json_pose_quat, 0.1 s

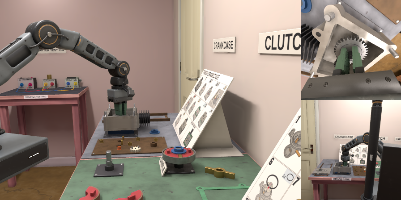R 314 500 87, 0 0 -100, -43 -90 0, 11. Base. Camera 886 -582 354, -36 91 -17, 93 37 -2
{"arm": {"position": [0.314, 0.500, 0.087], "rotation": [0.001, -0.975, 0.221, -0.002], "gripper": 0.011}, "base": [0.000, 0.000, 0.000]}

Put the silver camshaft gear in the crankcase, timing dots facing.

{"arm": {"position": [0.314, 0.500, 0.085], "gripper": 0.026}}
